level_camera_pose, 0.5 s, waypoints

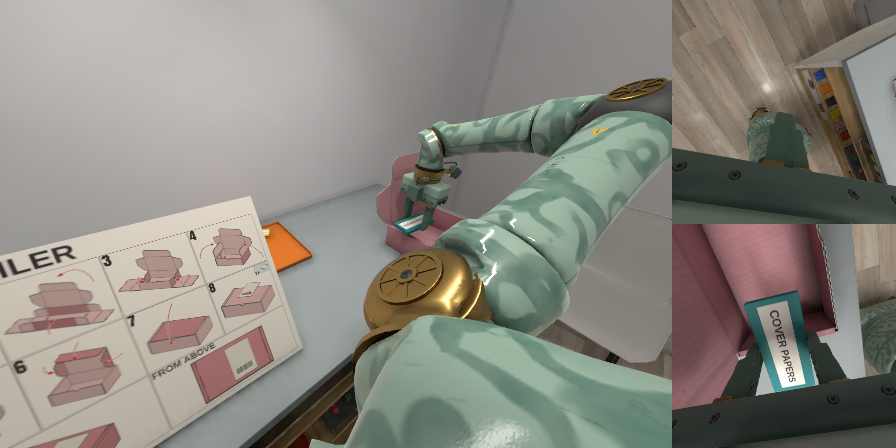R 220 312 543, -3 100 4, 55 6 -83, 49. L -321 270 -238, -17 98 6, 3 -6 100, 0. Base. Head -73 31. Camera 427, 0 51 86, 100 0 0
R555578386497600504555506417049 L420567191483598506503494600000 B500500500 E500500

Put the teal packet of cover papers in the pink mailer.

R573580399499600500561501421046 L420567191482598506503495600000
